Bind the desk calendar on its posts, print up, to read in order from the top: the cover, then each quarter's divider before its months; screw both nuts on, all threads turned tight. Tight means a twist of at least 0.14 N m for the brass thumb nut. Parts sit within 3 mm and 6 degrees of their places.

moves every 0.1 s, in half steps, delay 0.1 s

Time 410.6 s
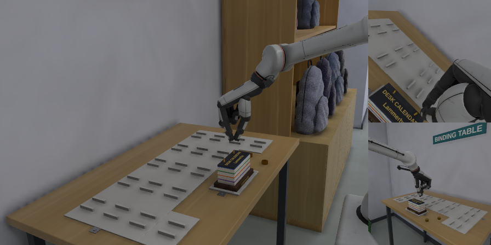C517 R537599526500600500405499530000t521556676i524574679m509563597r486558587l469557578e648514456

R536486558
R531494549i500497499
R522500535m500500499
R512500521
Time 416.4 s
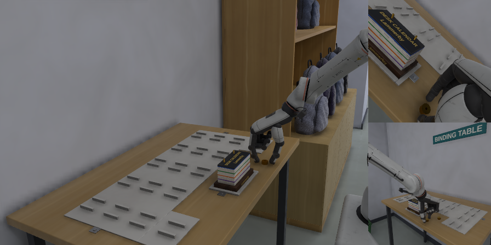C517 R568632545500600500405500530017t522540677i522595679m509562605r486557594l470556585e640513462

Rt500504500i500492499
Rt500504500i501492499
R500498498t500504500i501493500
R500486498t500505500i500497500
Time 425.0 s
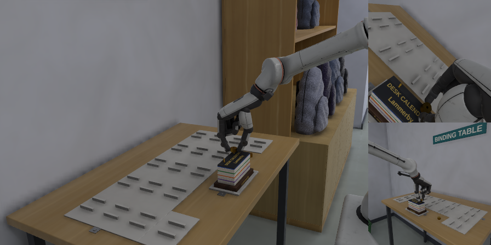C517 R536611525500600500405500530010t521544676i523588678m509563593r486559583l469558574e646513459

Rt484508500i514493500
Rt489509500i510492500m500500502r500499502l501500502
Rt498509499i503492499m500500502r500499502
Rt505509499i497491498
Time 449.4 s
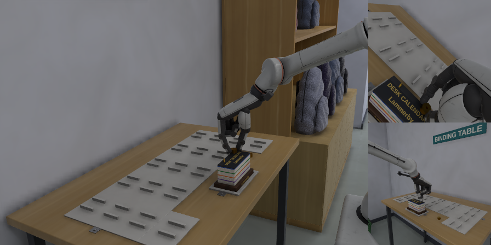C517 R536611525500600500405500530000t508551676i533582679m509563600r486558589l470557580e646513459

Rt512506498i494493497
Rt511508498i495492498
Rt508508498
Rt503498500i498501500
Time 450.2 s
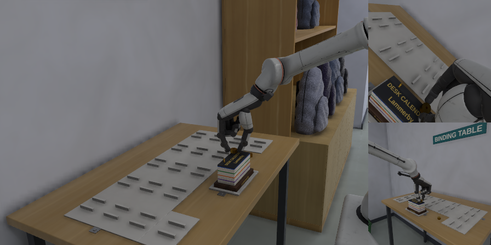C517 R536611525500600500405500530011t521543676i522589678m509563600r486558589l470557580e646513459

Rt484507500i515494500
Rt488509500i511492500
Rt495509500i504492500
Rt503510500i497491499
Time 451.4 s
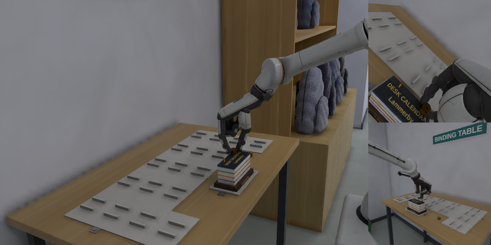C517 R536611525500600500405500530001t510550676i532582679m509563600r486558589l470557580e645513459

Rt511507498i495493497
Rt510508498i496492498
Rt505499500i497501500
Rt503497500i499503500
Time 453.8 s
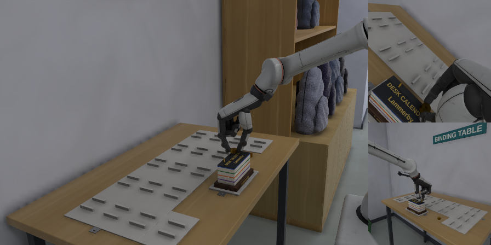C517 R536611525500600500405500530006t520547676i522586679m509563600r486558589l470557580e645513459

Rt499495500i502504500
Rt493498500i507502500
Rt487503500i513497500
Rt484508500i515493500
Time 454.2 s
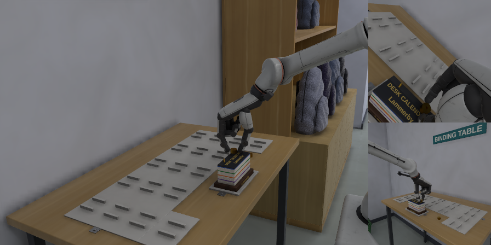C517 R536611525500600500405500530013t519542677i525590679m509563600r486558589l470557580e646513459

Rt489509499i510492499
Rt497509499i502492499
Rt505509499i497491498
Rt508509499i495490498
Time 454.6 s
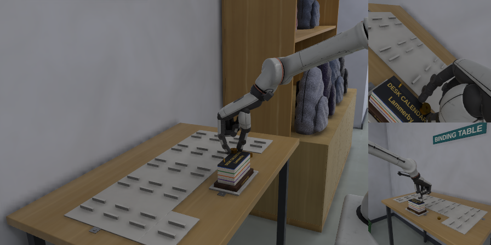C517 R536611525500600500405500530000t504551676i539581678m509563600r486558589l470557580e646513459

Rt508505500i496494499
Rt507504500i496495499
Rt508503500i495496498
Rt509503499i494496497
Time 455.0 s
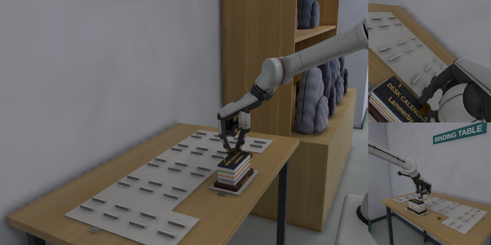C517 R536611525500600500405500530000t507553676i536579679m509563600r486558589l470557580e646513459

Rt511504498i494496497
Rt512504498i494495497
R502500500t511506498i494494498
Rt510507498i494493498
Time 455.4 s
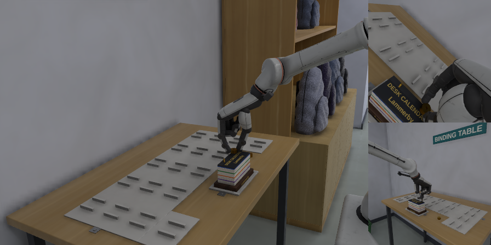C517 R536611525500600500405500530003t513549676i529584679m509563600r486558589l470557580e646513459

Rt509508498
Rt504499500i497501500
Rt502496499i499503499
Rt501496499i500504499
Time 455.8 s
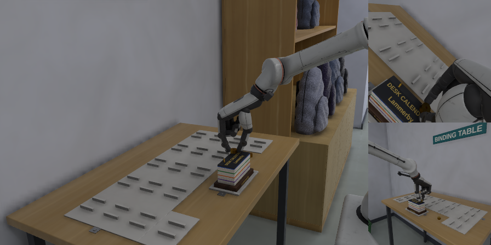C517 R536611525500600500405500530007t519546677i522586679m509563600r486558589l470557580e646513459

Rt496498500i505502500
Rt489501500i511499500
Rt485506500i515494500
Rt486508500i513492500
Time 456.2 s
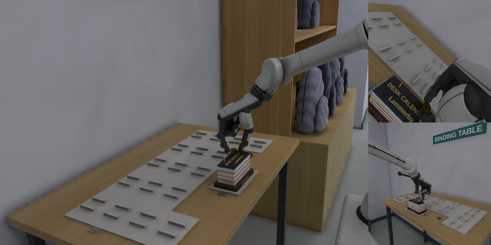C517 R536611525500600500405500530012t516543676i527589679m509563600r486558589l470557580e646513459

Rt494509500i506492500
Rt502509500i499492499
Rt507510499i494490498
Rt509506500i495493498
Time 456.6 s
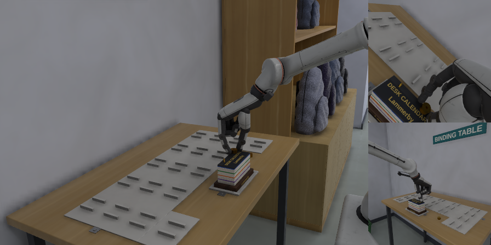C517 R536611525500600500405500530000t504553676i539580678m509563600r486558589l470557580e646513459

Ri496494498
Rt509504499i496495497
Rt509504499i495495498
Rt511503498i494495497
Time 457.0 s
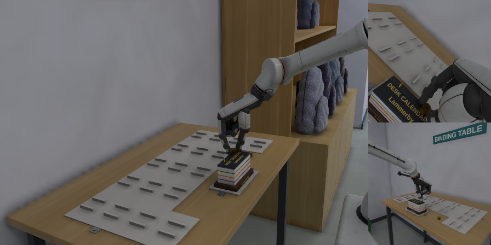C517 R536611525500600500405500530000t507553677i536580679m509563600r486558589l470557580e646513459

Rt512504498i493494497
Rt512506498i493494497
Rt511507498i494493498
Ri495492498
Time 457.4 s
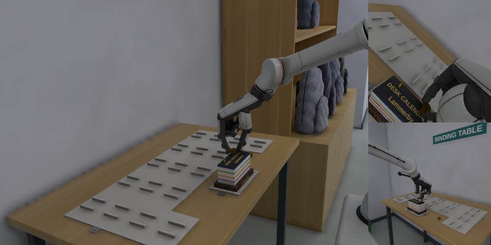C517 R536612525500600500405500530005t515548677i528585679m509563600r486558589l470557580e645513459

Rt504499500i496500500
Rt502497499i498502499
Rt501495499i500504499
Rt498496499i503503499
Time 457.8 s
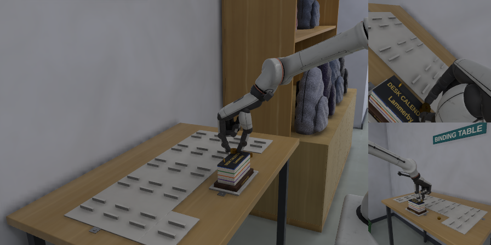C517 R536611525500600500405500530008t521546677i522587679m509563600r486558589l470557580e646513459

Rt491499500i508501500
Rt485505500i513496500
Rt484509500i514493500
Rt491509500i509492500
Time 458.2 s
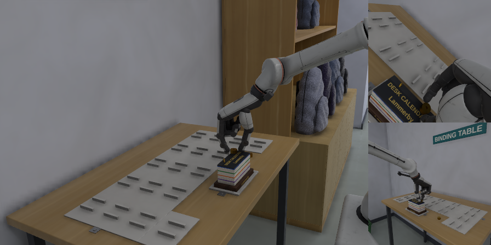C517 R536611525500600500405500530011t512543676i530589678m509563600r486558589l470557580e646513459

Rt499509500i502492500
Rt506509500i496491499
Rt508509499i495491498
Rt508504500i496494498
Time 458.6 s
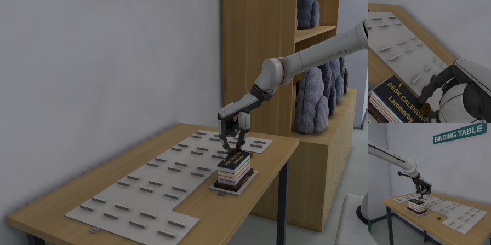C517 R536611525500600500405500530000t505554676i538579678m509563600r486558589l470557580e646513459

Ri496495498
Rt509503499i496496498
Rt510503499i495496498
Rt511503498i494495497
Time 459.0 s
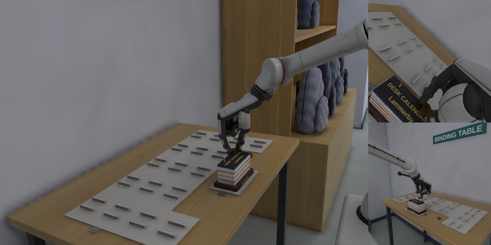C517 R536611525500600500405500530000t508553677i535581679m509563600r486558589l470557580e646513459

Rt512504498i493495497
Rt512505498i493494497
Rt511507498i494493498
hold
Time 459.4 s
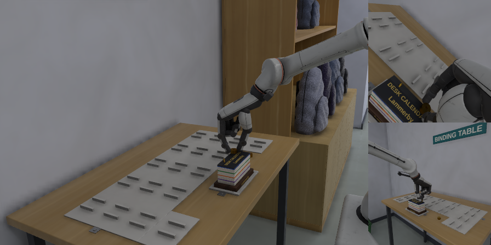C517 R536612525500600500405500530005t515547676i527585679m509563600r486558589l470557580e645513459

Rt504499500i498501500
Rt502496499i499504499
Rt501496499i501504499
Rt495498500i506502500
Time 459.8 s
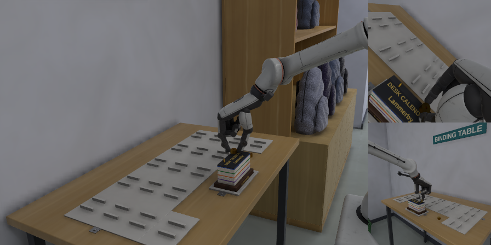C517 R536611525500600500405500530009t520545677i522588679m509563600r486558589l470557580e646513459

Rt488502500i512498500
Rt484507500i515493500
Rt487509500i511491500
Rt495509500i504492500
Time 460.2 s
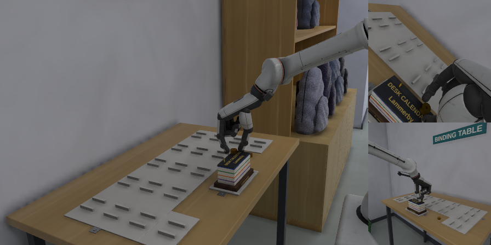C517 R536611525500600500405500530009t510545676i534587679m509563600r486558589l470557580e646513459

Rt503509500i497491499
Rt508509499i495491498
Rt508505500i495493498
Ri496494498
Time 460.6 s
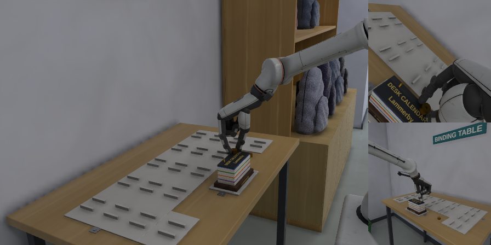C517 R536611525500600500405500530000t505554676i537580679m509563600r486558589l470557580e646513459

Rt509504499i496495497
Rt510504498i495495497
Rt511504498i493495497
Rt512505498i493494497
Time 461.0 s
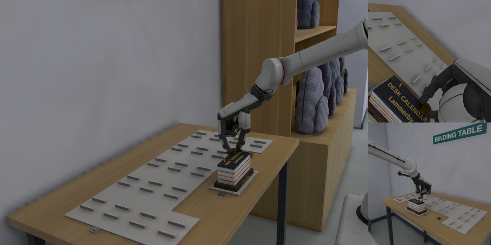C517 R536611525500600500405500530000t508551676i534582679m509563600r486558589l470557580e646513459

Rt511506498i493493497
Rt510507498i495492498
Rt508508498i496492498
Rt503499500i497500500
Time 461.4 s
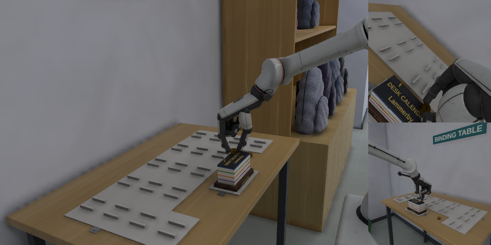C517 R536612525500600500405500530005t518547677i525586679m509563600r486558589l470557580e645513459

Rt502496499i499503499
Rt501495499i500504499
Rt497497500i504503500
Rt490500500i509500500
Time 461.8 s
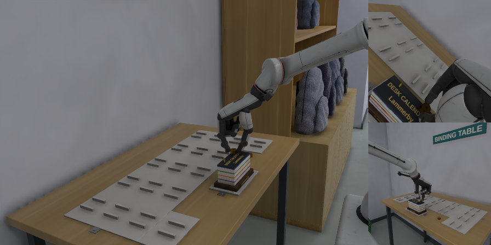C517 R536611525500600500405500530010t521544676i522588678m509563600r486558589l470557580e646513459

Rt485505500i514495500
Rt485508500i513492500
Rt492509500i507492500
Rt500509500i500492499
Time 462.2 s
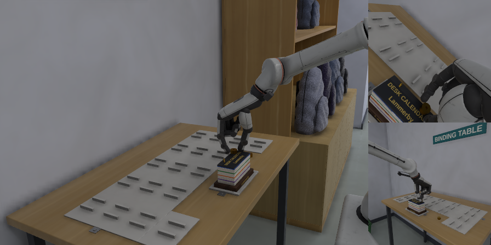C517 R536611525500600500405500530006t506547676i536585679m509563600r486558589l470557580e646513459

Rt507510499i496491498
Rt508509499i495491498
Rt507504500i496494499
Rt508503500i496495498
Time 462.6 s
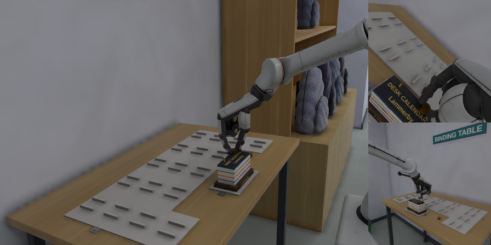C517 R536611525500600500405500530000t506555676i537579679m509563600r486558589l470557580e646513459

Rt509503499i495496497
Rt510503498i494496497
Rt511504498i494495497
Rt512505498i494494497
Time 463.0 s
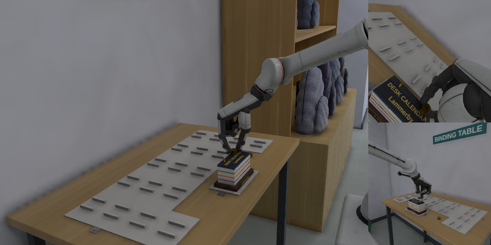C517 R536611525500600499405500530000t509551676i532582679m509563600r486558589l470557580e646513459

Rt511506498i494493497
Rt511507498i495493498
hold
Rt504498500i498502500
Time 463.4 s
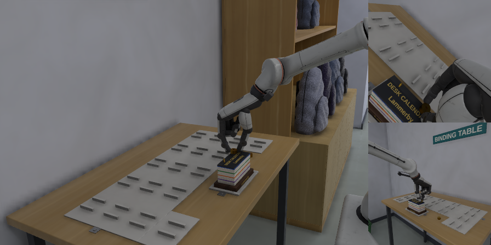C517 R536612525500600500405500530006t517547676i524586679m509563600r486558589l470557580e645513459

Rt502495500i499504500
R500500498t499496500i501504500
Rt493499500i507501500
Rt487504500i513497500
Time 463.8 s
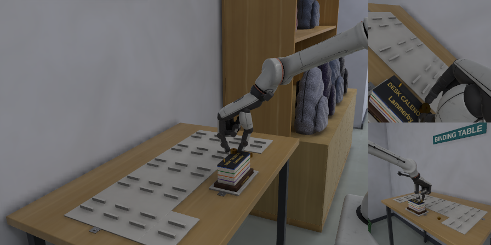C517 R536611525500600500405500530012t521543677i522589679m509563600r486558589l470557580e646513459

Rt485508500i515493500
Rt489509499i510492499
Rt497509499i503492499
Rt504509499i497491498
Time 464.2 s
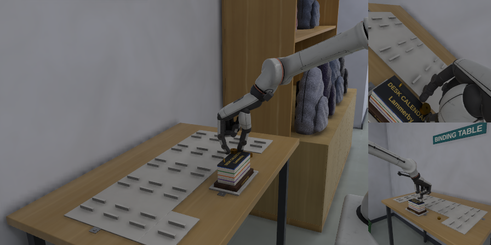C517 R536612525500600500405500530003t505549677i539584679m509563600r486558589l470557580e645513459

Rt508509499i495490498
Rt508505500i495494499
hold
Rt509504499i495495497
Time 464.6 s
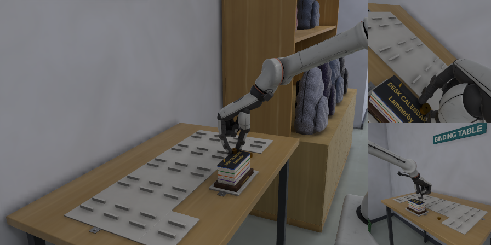C517 R536612525500600500405500530000t506553676i537579679m509563600r486558589l470557580e645513459

Rt510504499i495495497
Rt511504498i494495497
Rt511505498i493494497
Rt511506498i493494498
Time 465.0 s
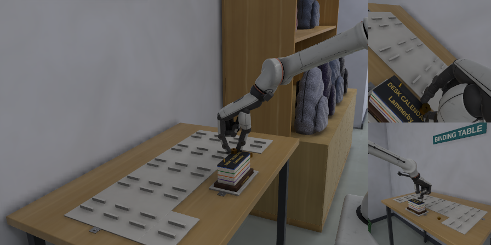C517 R536612525500600500405500530002t511550677i532583679m509563600r486558589l470557580e645513459

Rt510507498i494493498
Rt510508498
Rt506498500i497501500
Rt505495500i499504500
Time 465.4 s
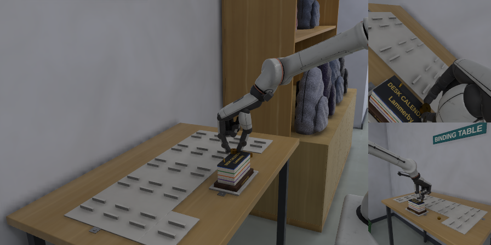C517 R536612525500600500405500530005t516547676i523585679m509563600r486558589l470557580e645513459

Ri500505500
Rt497498499i505503499
Rt489502500i511499500
Rt484506500i514494500
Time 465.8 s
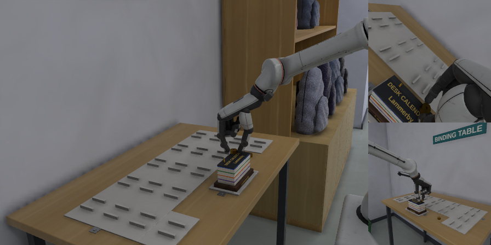C517 R536612525500600500405500530012t520543676i524590679m509563600r486558589l470557580e645513459

Rt486508500i513492500
Rt494509500i506492499
Rt502509499i499491498
Rt507510499i494490498
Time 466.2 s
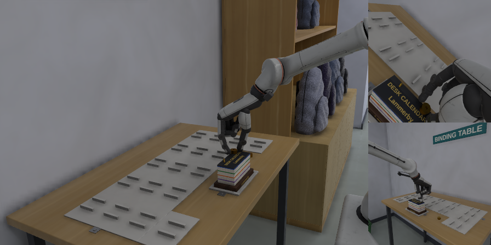C517 R536612525500600500405500530001t504550676i540582679m509563600r486558589l470557580e645513459

Rt508506500i495493499
Rt508504500i496495499
Ri496495498
Rt510504499i495496498
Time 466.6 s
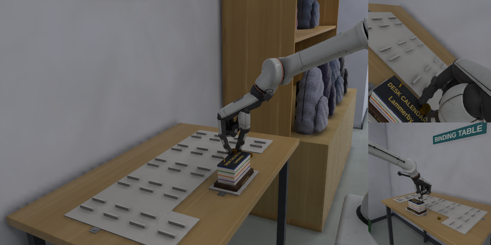C517 R536611525500600500405500530000t506553676i536579679m509563600r486558589l470557580e646513459

Rt512503498i494496497
Rt514503498i493496497
Rt515504499i493495498
Rt515505499i494494498
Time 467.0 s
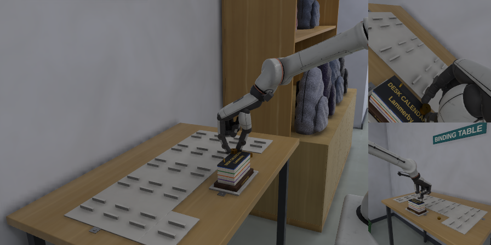C517 R536612525500600500405500530002t509550675i529583678m509563600r486558589l470557580e645513459

Rt513506499i495493498
Rt511506499
Rt509503499i498497498
Rt507498500i500503499
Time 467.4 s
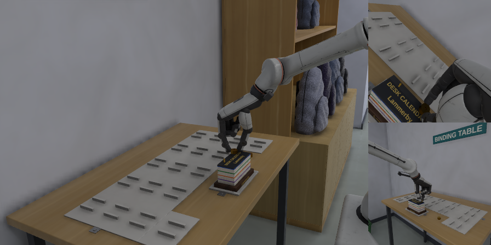C517 R536612525500600500405500530006t515547676i522585679m509563600r486558589l470557580e645513459

Rt505495500i500506500
hold
hold
hold
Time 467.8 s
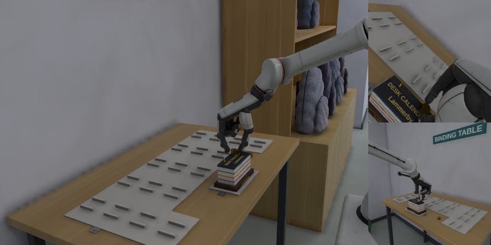C517 R536612525500600500405500530013t521542676i522590679m509563600r486558589l470557580e645513459

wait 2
Rm500500503r500500503l500500502
Ri499500499r500499504l501498504
Rm500500503r500500503
R502500500500502500500m500500503r500499502l500499502
R504502499502504500500r500500501l500500501
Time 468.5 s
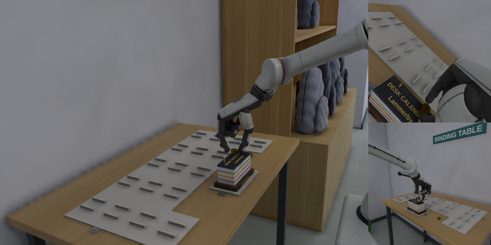C517 R536612525500600500405500530013t521542676i522590678m509563603r486557593l470555584e645513459

R504502499502504500500m499499502
R502500498500502500500t501500501
hold
hold
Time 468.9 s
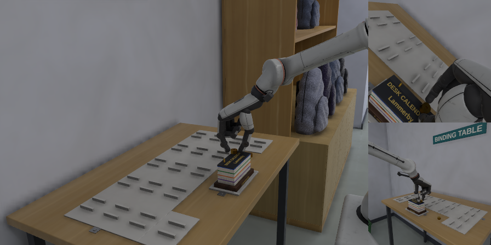C517 R537612525500600500405500532012t520542676i522590678m509562605r486557594l470555584e646513458

Rt501501500i500501500
Rt501505500i501497500
hold
Rt501505500
Rt500506500i499501500
Rt501502499i500499500
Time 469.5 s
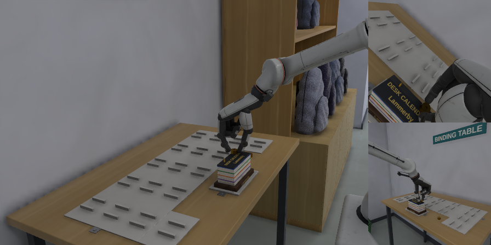C517 R537612525500600500405500532008t521546677i523589678m508562605r486557594l470555584e646513458

Rt501511497i500491498m500500498r500500498l501500498
Rt502519493i502482494m501500495r500500496l501501496
R500500500t503524492i503478492r500500496
Rt503523492m500500495r500500496l501501496
Rm500500496r500500496l501501497
Rm500500496r500500496l501501497
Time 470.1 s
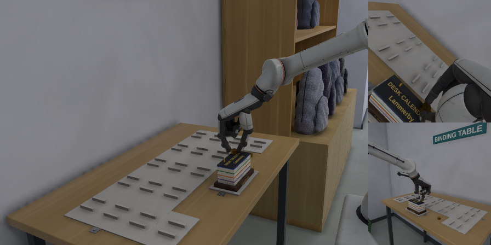C517 R537612525500600500405500532005t520548676i522587677m509562600r486557589l470556580e646513458

Rm500500496r500501496l500501497
Rm500500496r500501496l500501497
Rm500500496r499501496l500501497
Rm500500496r499501496l500501497
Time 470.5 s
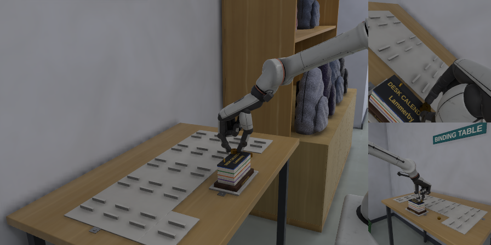C517 R537612525500600500405500532005t520548676i522587677m509562595r486558585l470558576e646513458

Rm500501496l500501497
hold
Rm500502498r500502498l500501499
hold
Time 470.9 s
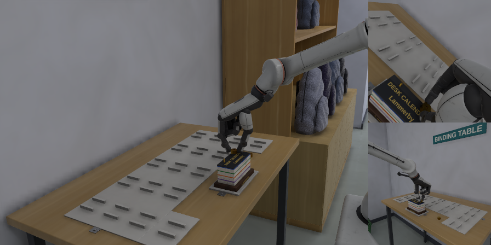C517 R537612525500600500405500532005t520548676i522587677m510563590r486559580l469559572e646513458

hold
R502498500500506500500
R502500500500520500500
R502500500500532500500
R502500500500536500500
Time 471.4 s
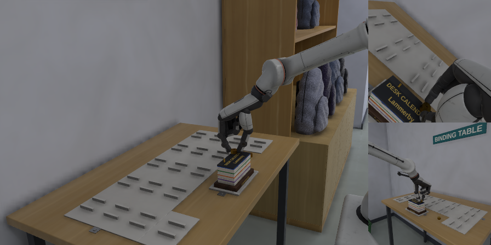C517 R537612525500600500408500538006t520549676i522587677m510564589r486560580l469560572e647513458

R502500500502536500500t505522493i503479493r499501499
R502500500502534500500t506515496i502486496m500500499
R500500500500534500500t506514496i502487496
R500500500500534500500t506516496i502485496
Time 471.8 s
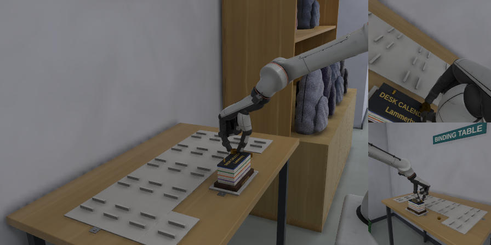C517 R537612525500600500421500561005t518549676i522587677m510564589r485561579l469560572e650514457

R500500500500534498500t507519494i502483494r500501500
R500500500500532498500t508521493i503481493
R500500500500530500500t509523493i503480493
R500500500500530500500
